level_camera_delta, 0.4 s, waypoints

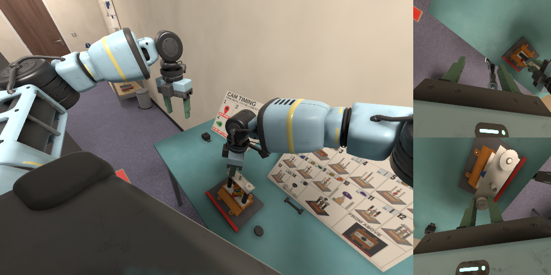R 98 432 319, 0 100 0, -22 0 -97, 25. L -106 263 455, 0 100 0, 89 0 -45, 70. Base. Camera 597, 0 65 76, 100 0 0

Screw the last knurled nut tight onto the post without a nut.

R500500500499500500515 L500500500 B500500500
